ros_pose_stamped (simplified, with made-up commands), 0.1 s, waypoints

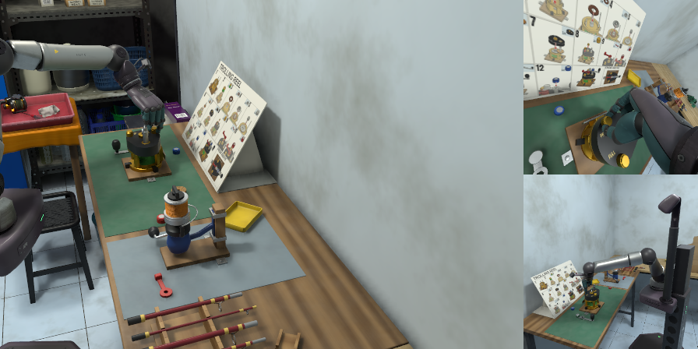R 395 462 126, 0 0 -100, 85 -53 0, 6, tips 15 32 124, 17 61 126, 7 46 62, -10 43 56, -22 42 51. Base. Camera 639 -1053 794, 5 88 -48, 100 -5 3
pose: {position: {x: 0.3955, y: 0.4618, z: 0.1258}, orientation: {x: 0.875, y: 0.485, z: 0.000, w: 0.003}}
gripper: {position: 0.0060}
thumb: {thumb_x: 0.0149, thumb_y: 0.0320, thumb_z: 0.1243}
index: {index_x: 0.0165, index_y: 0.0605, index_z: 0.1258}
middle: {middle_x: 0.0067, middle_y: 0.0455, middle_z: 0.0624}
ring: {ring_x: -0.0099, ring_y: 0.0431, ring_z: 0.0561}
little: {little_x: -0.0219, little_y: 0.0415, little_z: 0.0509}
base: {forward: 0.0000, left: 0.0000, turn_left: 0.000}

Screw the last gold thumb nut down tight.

pose: {position: {x: 0.3958, y: 0.4623, z: 0.1258}, orientation: {x: 0.875, y: 0.484, z: -0.001, w: 0.002}}
gripper: {position: 0.0043}
thumb: {thumb_x: 0.0145, thumb_y: 0.0309, thumb_z: 0.1243}
index: {index_x: 0.0163, index_y: 0.0612, index_z: 0.1259}
middle: {middle_x: 0.0067, middle_y: 0.0448, middle_z: 0.0633}
ring: {ring_x: -0.0100, ring_y: 0.0434, ring_z: 0.0560}
little: {little_x: -0.0213, little_y: 0.0411, little_z: 0.0512}
base: {forward: 0.0000, left: -0.0003, turn_left: 0.000}
